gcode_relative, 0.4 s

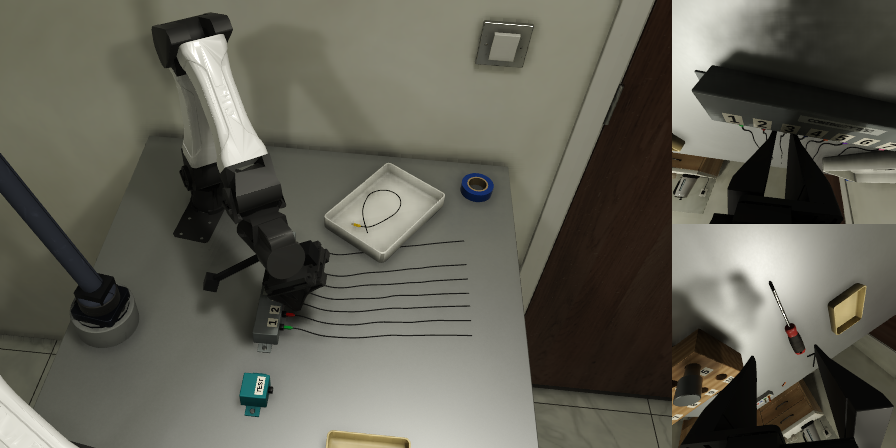R 346 -338 118, 40 28 -87, 10 93 34, 75. L 289 104 25, 50 8 -86, -15 99 0, 18. Camera 486 -525 948, -14 65 -74, 97 24 3

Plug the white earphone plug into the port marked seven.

T2 G91 G1 X0.4 Y0.7 Z0.1 A0.3 B-0.1 C-0.2 S0.0
